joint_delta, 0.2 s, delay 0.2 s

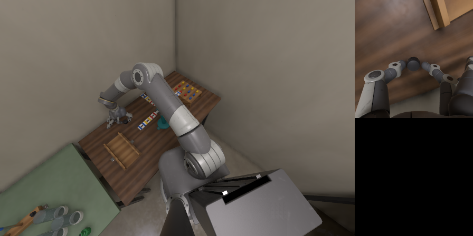R joints -13 65 34 79 -57 57 -41, 590 367 25, 0 0 -100, 7 100 0, 40, tips 0 -33 176, 30 125 157, 0 30 178, -30 125 156. Torso joints 756. Base. Camera 3 133 869, 47 -18 -86, -36 -93 0

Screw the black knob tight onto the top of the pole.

R500500500500500500500490t500505500i500500501m500495500r500500501 B500500500
